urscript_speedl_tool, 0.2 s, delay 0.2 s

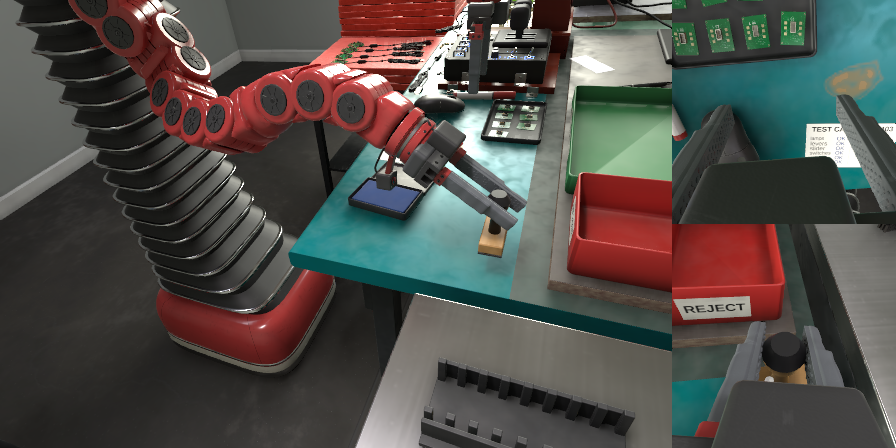R 172 354 432, 72 50 -48, -56 1 -83, 28. L 228 336 818, 0 100 0, -41 0 -91, 80. Camera 450, -8 62 78, 99 13 0

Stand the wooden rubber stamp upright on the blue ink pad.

speedl(in_tool([-0.011, -0.018, -0.047, 0.17, -0.02, -0.09]), a=5) # right
rq_move(254) # right
speedl(in_tool([0.000, 0.000, 0.000, 0.00, 0.00, 0.00]), a=5) # left
rq_move(0) # left
